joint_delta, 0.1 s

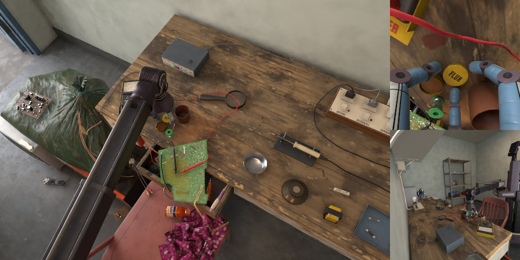R joints -58 259 259 0 -90 63, 558 812 17, 0 0 -100, 100 -9 0, 51, tips 0 -33 146, 29 17 147, -29 17 147. Torso joints 563. Camera 631 169 1059, 2 47 -88, 97 -22 -10

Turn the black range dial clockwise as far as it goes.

Rt500500500i499500500m501500500 T497
